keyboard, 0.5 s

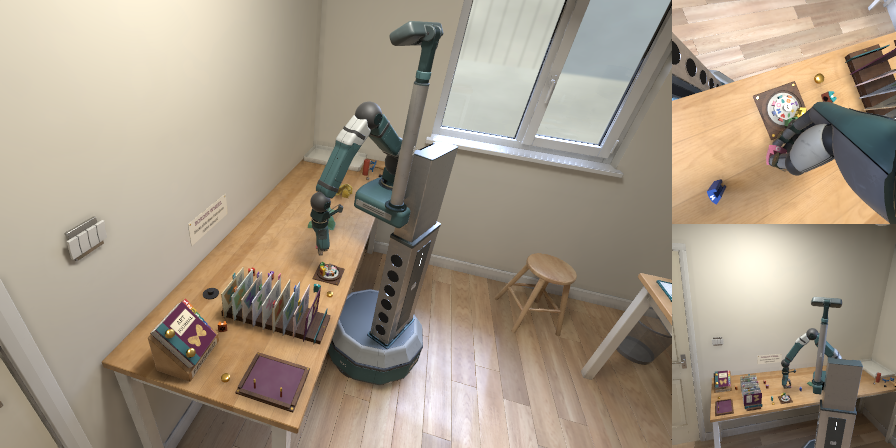R 21 871 1197, -7 78 63, 17 63 -76, 9, tips 15 33 125, 22 57 126, 4 58 125. Base. Camera 967, 5 53 84, 100 -9 0

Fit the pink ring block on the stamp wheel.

> d25 r7 s11 i6 q34 l15 x9
